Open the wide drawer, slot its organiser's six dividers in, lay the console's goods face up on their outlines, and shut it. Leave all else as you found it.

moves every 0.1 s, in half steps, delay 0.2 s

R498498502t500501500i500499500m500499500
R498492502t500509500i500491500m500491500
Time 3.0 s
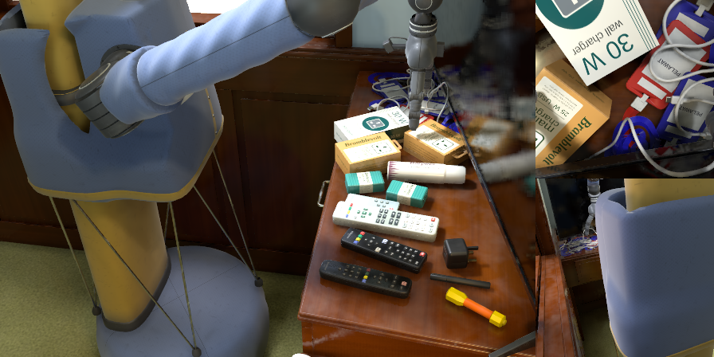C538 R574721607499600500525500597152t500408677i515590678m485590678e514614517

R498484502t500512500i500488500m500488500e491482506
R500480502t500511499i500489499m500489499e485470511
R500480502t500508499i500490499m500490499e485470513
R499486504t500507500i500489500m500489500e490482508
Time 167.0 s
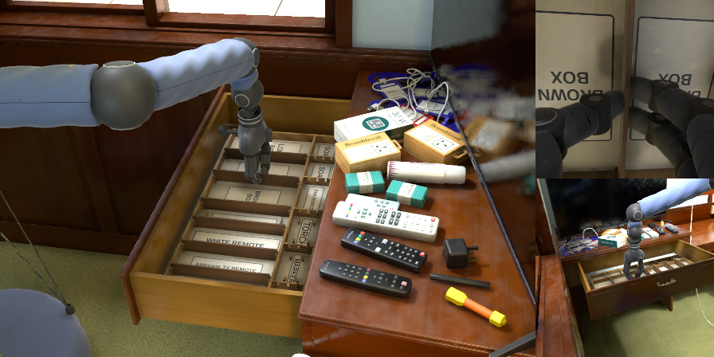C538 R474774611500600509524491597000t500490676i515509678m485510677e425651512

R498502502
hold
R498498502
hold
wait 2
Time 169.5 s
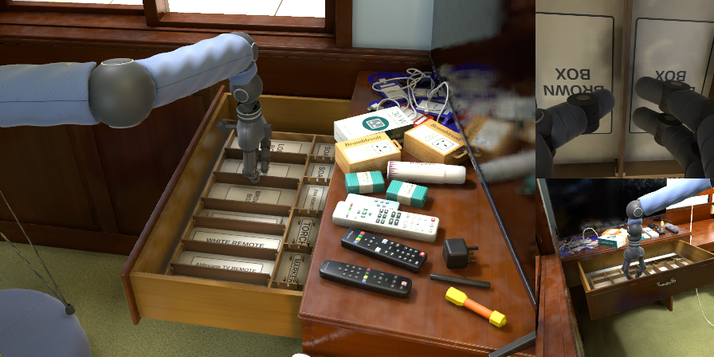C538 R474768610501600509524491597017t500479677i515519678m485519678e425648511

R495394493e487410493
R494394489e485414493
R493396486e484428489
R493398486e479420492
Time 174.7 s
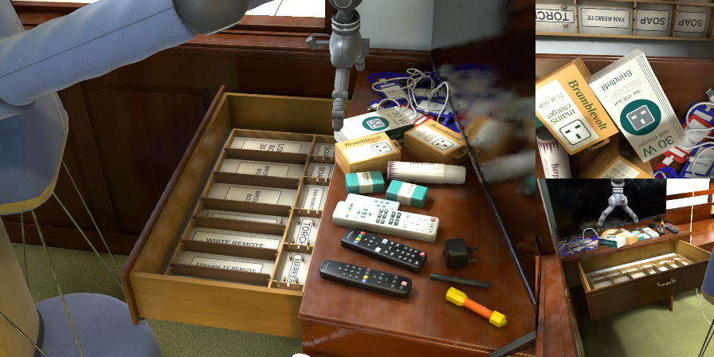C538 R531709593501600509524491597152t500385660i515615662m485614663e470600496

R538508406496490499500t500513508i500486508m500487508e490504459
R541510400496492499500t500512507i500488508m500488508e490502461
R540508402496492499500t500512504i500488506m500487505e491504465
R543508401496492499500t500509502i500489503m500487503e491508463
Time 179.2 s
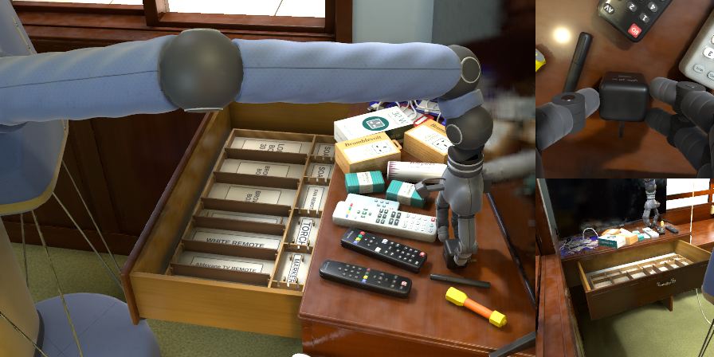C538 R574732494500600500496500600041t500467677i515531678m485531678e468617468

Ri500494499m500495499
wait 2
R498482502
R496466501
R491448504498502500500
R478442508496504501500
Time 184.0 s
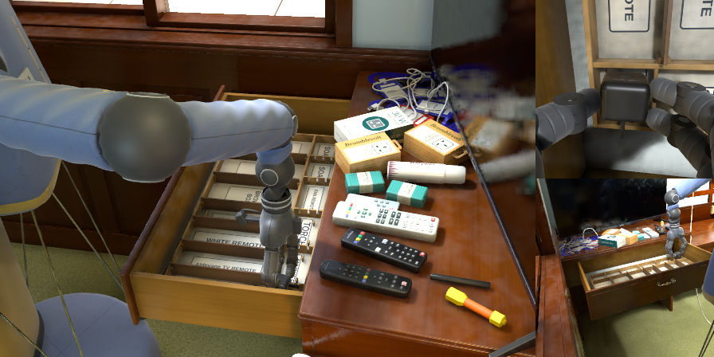C538 R489766510497599487528514595041t500468677i515531678m485531678e451624438

R498508502e500528492
R500508500
R500506502
R498508502
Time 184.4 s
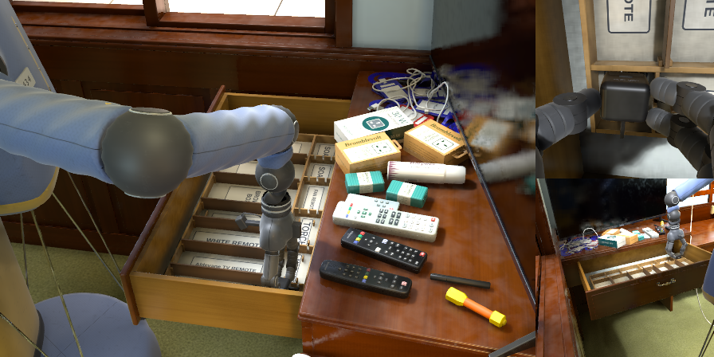C538 R489769510497599487528514595041t500468677i515531678m485531678e451629437

R498496502
hold
hold
hold
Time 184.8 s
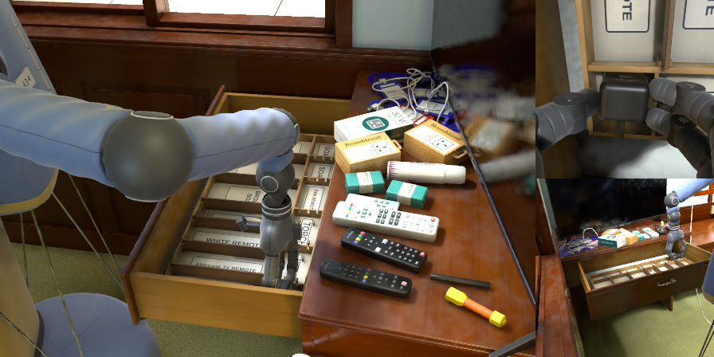C538 R489770510497599487528513595041t500468677i515531678m485531678e451630436

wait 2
Rt500507498i500494498
Rt500503499i500497499m500498499
R500496502500498502500t500499500i500501500m500501500
Rt500498500i500502500m500502500
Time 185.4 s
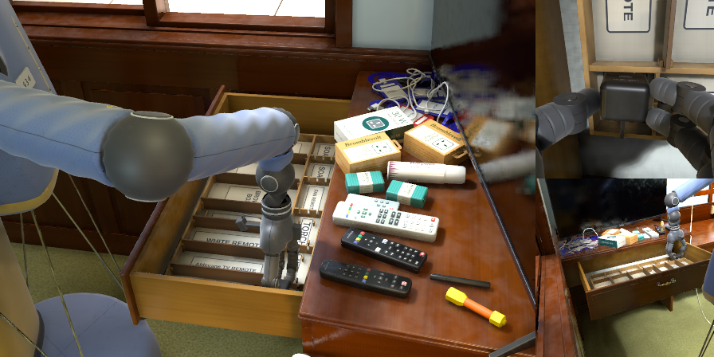C538 R489770510497599487528514595041t500468677i515531678m485531678e451630436

R500494502t500497500i500503500m500503500
R498484502t500496500i500504500m500504500
R497470504t500497500m500503500
R498460508
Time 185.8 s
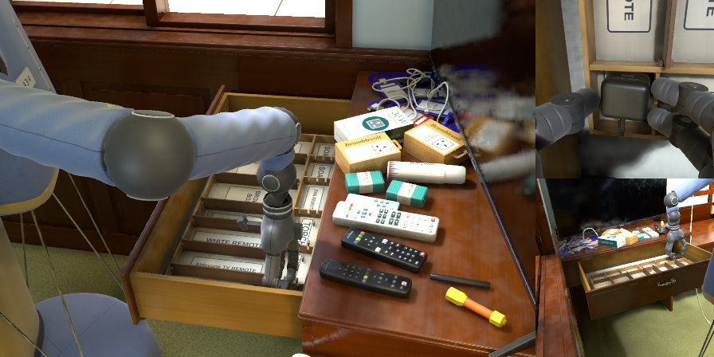C538 R489769510496599487527514595047t500464677i515534678m485534678e451629437

R500456510
R500448510
R500436510e491466502
R498416508e484458497
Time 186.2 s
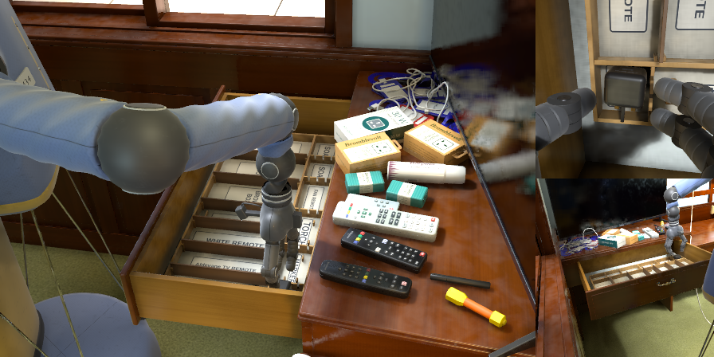C538 R489761511497599487527514595051t500462677i515536678m485536678e450627436

R501398504e477450493
R511392504500502500500e477452493
R527396510502502500500t500501500e483446505
R556414517504502501500t500505499i500497499m500497499e496434528
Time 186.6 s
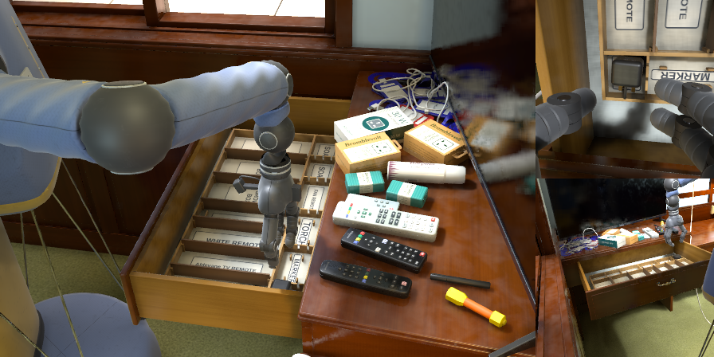C538 R490744512497599487528514595051t500462677i515536678m485536678e447618435

R581438525504504499500t500502500i500498500m500498500e512446543
R598462528507504497500t500505499i500495500m500496500e525474546
R604482529507504497500t500500501i500500501m500501500e534502542
R607488528507504495500t500499500i500499500m500500501e538510544
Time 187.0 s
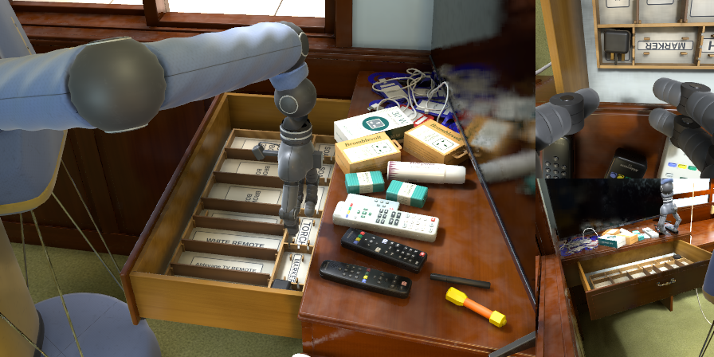C538 R503728516497599490530510595046t500465676i515534678m485534678e445605440

R604492529507504495500i500501500m500501500e539512547
R600490531507504495500t500499500e537512546
R592492527507502495500e536516544
R567498520507502495500e526518532
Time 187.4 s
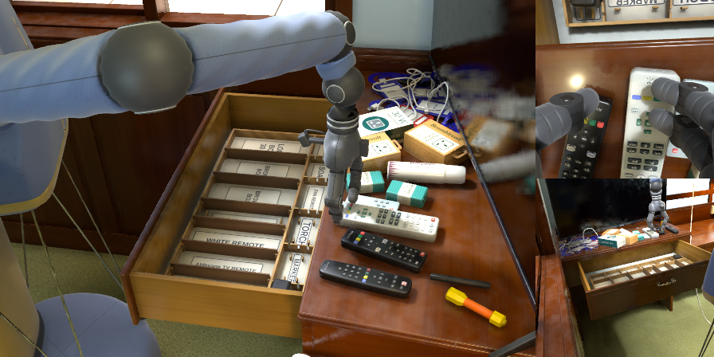C538 R528726523498600496533504594046t500465677i515533678m485534678e455605453

R540502512
R515504505
hold
hold
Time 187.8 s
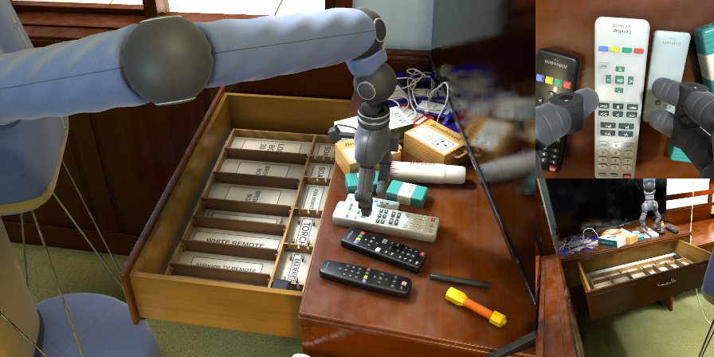C538 R538727526499600500534501594046t500465677i515534678m485534678e458607458

hold
hold
R496500499
R495504497
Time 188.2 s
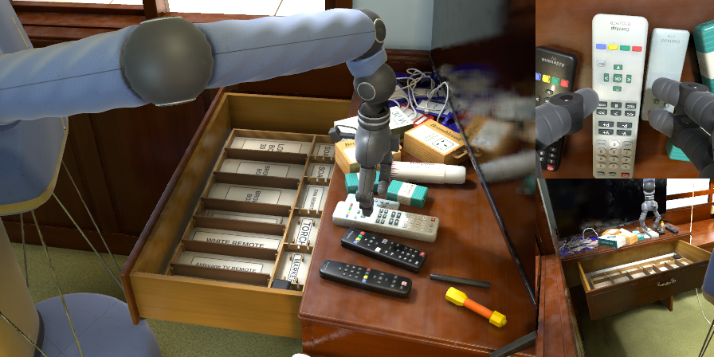C538 R538727526499600500534500594046t500465677i515534678m485534678e458607458

R493506496
R493506496500500498500
R495504497
R494506499
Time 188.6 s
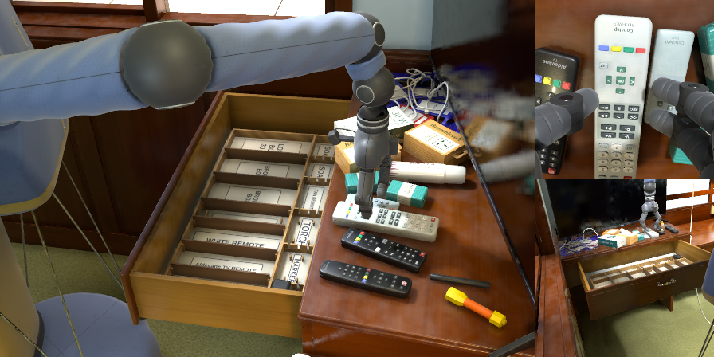C538 R537728525500600500534500594046t500465677i515534678m485534678e458608457

R496506499
R496508499
R498506500
R498508502
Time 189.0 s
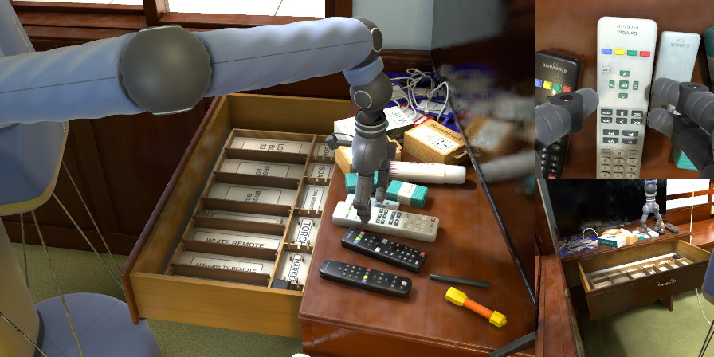C538 R537730525500600500534500594046t500465677i515534678m485534678e458609455

R498508502
R498508502
R498508502
R497506504
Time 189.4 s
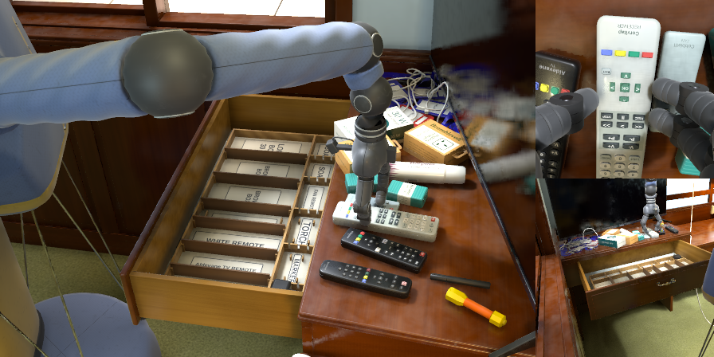C538 R537732524500600500534500594046t500465677i515534678m485534678e458610455

R498496502
hold
hold
hold
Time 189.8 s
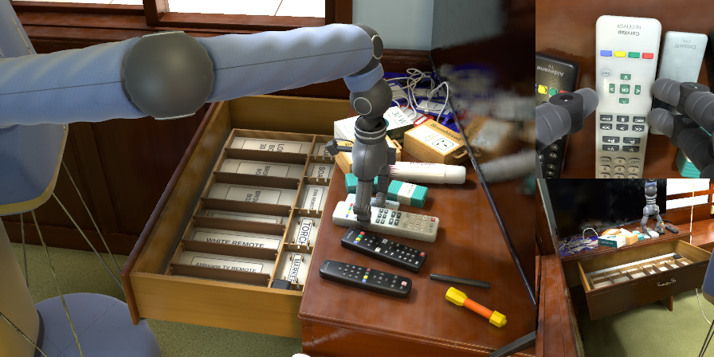C538 R537733524500600500534500594047t500465677i515534678m485534678e458611455

hold
Ri500499500
Rm500498500
Rm500496500
hold
Rt500502500i500498500m500499500
Rt500506498i500496499m500498499
hold
Ri500496499m500497499
Rt500503500
hold
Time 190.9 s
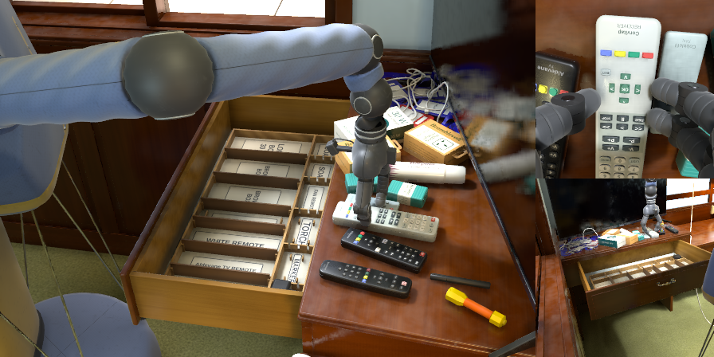C538 R537733524500600500534500594040t500469675i515532678m485531677e458611455

Rt500503500i500497500m500497500
R498498502t500504500i500496500m500496500
Rt500505499i500495499
Rt500505499i500494499m500495499
Rt500506499i500493499m500494499
R496498501t500506499i500494499m500494499
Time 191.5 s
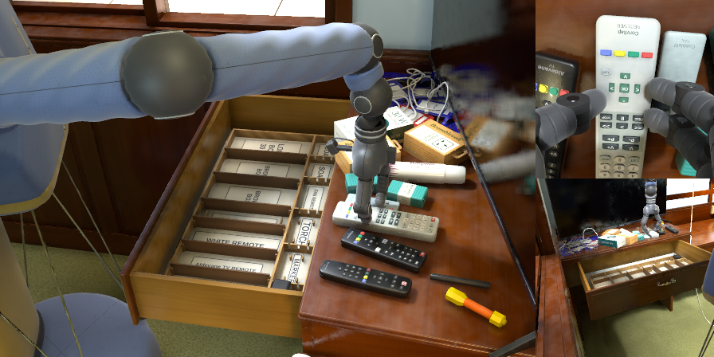C538 R537732524500600500534500594034t500473675i515529678m485528677e458611455

Ri500494499
R498498502500498500500t500507498i500493499m500493499
Rt500508497i500493498m500493498
Rt500509497i500492498m500492498
Rt500510497
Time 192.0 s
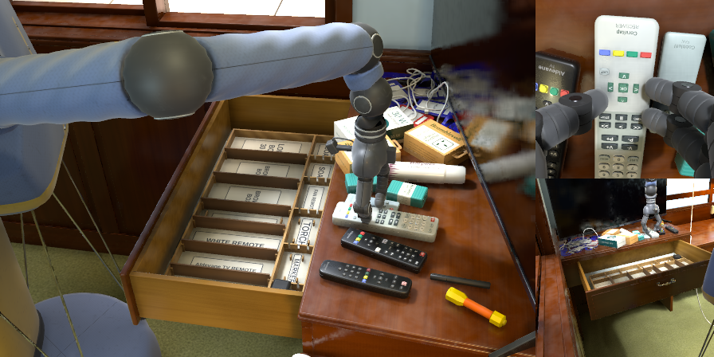C538 R537732524500600500533500594031t500473676i515527678m485527678e458611455

hold
Rt500511496i500491497m500491497
hold
R498488502
R496474501
R484462507
R466460516500498500500
R440468526
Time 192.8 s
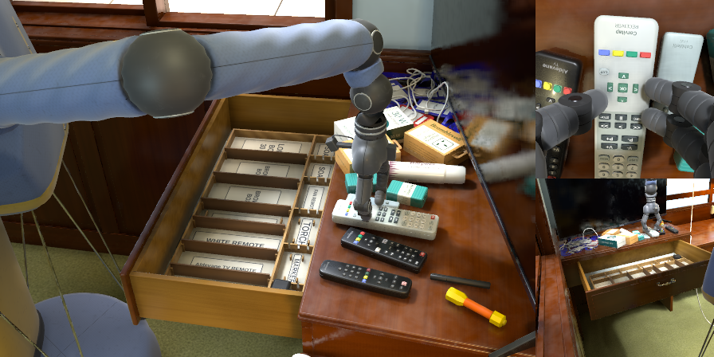C538 R536729525500600500533500594031t500473676i515527677m485527677e457609454

R413478535500496502500e482486480
R398486540500496502500e482488480
R395486544500496502500e482490480
R396488542500496502500e485494483
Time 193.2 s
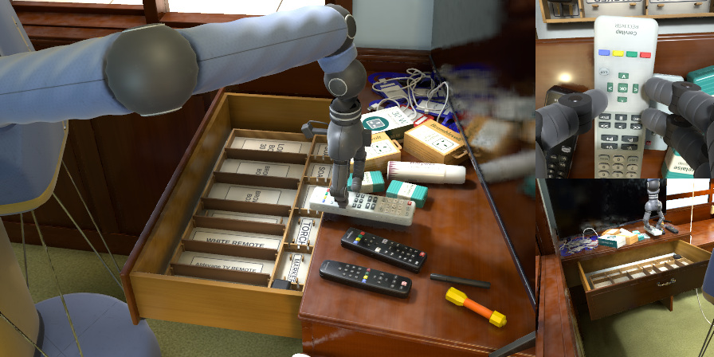C538 R523724530500600500531500595031t500473676i515527677m485527677e454606451

R396488542500496502500e487494485
R396488542502496502500e488494487
R395488544502496502500e491494492
R396486542500496502500e495492497
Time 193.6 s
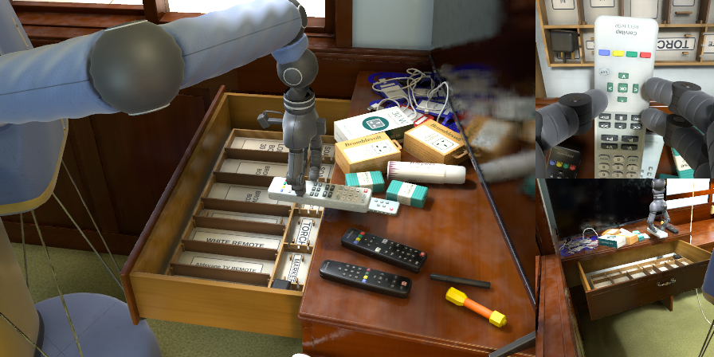C538 R502722538501600500529500596031t500473676i515527677m485527677e450603448

R395488544500496502500e498492502
R395492544502496502500e499492506
R397498542502496502500e504496511
R400512541500494502500e513502517
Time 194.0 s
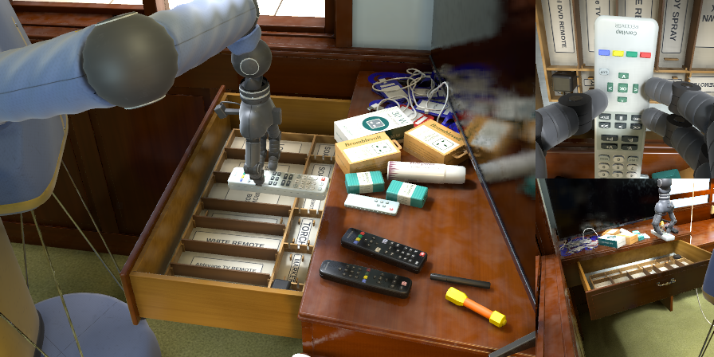C538 R480720546501600500526500597031t500473676i515527677m485527677e449601447

R405532538e524512523
R418556534500496502500e534528525
R433576527e541546529
R453592519e544562525
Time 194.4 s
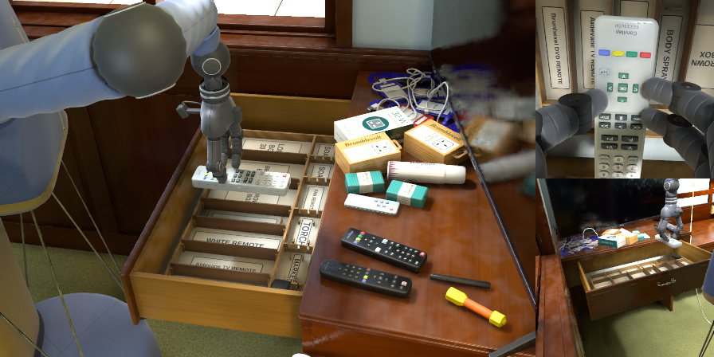C538 R459727555501600500522500597031t500473676i515527677m485527677e454601454

R471598512e541568519
R485598505e536576513
R493594503e531576508
R496574501e520558500
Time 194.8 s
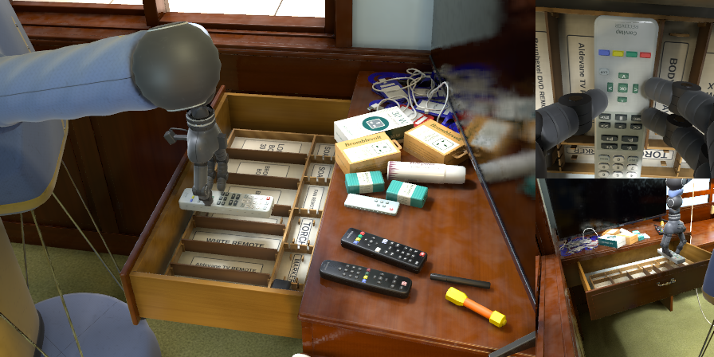C538 R452747557500600500522500598031t500473676i515527677m485527677e463614461

R498550500
R498524500
hold
hold
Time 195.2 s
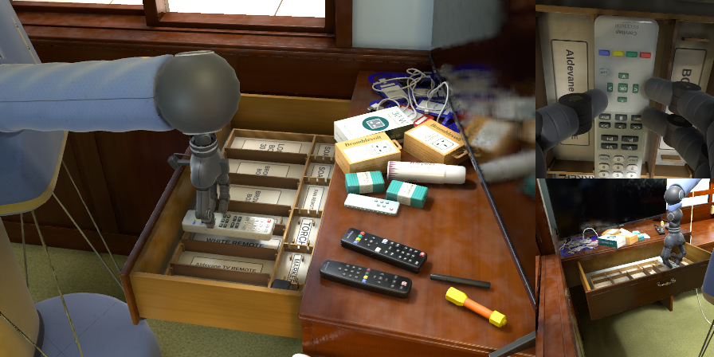C538 R452760557500600500522500598031t500473676i515527677m485527677e467624463

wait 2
R501498504
R505500507
R506502509
R504504509
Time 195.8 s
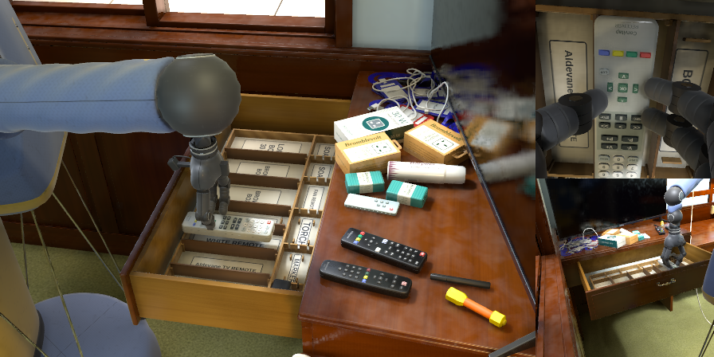C538 R452760557500600500522500598031t500473676i515527677m485527677e467624463

R505504507
R505504507
R503506507
R501508504
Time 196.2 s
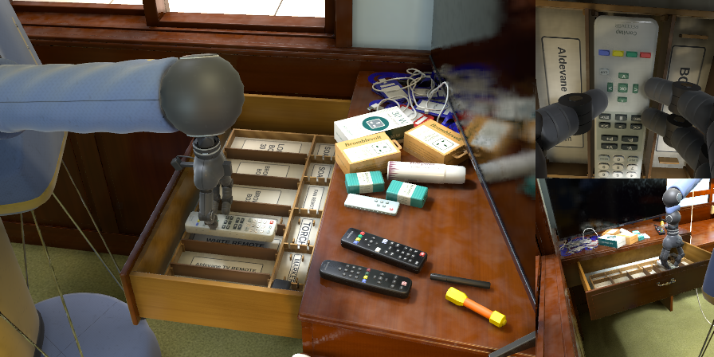C538 R453761559500600500522500598031t500473676i515527677m485527677e468625464

R500508502
R500508502
R498508502
R498508502
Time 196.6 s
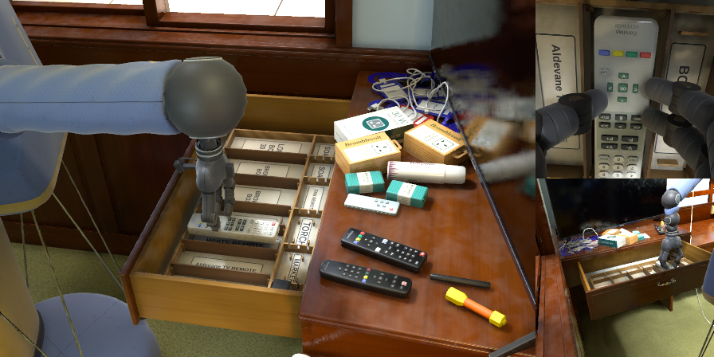C538 R454763559500600500522500598031t500473676i515527677m485527677e468627465

R498508502500500498500
R498508502
R498508502
R498508502
